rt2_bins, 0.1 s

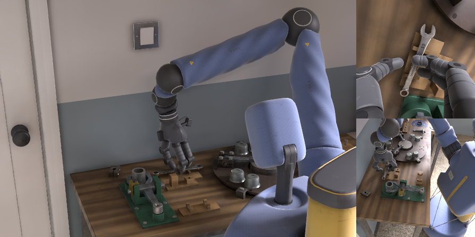R 591 -185 21, -12 -11 -99, -98 16 11, 23, tips 0 -38 171, 15 2 155, -15 14 163. Camera -588 951 877, 67 -64 -38, -70 -72 -1

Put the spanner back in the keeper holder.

0 128 128 128 128 128 128 180 128 123 128 128 128 128 128 128 128
